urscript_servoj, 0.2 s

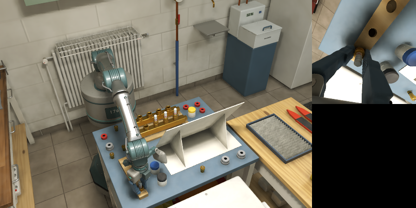R joints 7 70 42 0 68 -27, 785 -89 894, -1 0 -100, -35 94 0, 26. Torso joints 226. Base. Camera 1512 -313 1973, -72 31 -63, 43 90 -5
servoj([0.1168, 1.2258, 0.7370, -0.0010, 1.1800, -0.4787])
rq_move(182)
set_torso([0.226])
set_base([0.000, 0.000, 0.0000])

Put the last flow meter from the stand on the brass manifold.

servoj([0.1172, 1.1935, 0.7536, -0.0008, 1.1964, -0.4966])
rq_move(213)
set_base([0.000, 0.000, -0.0001])
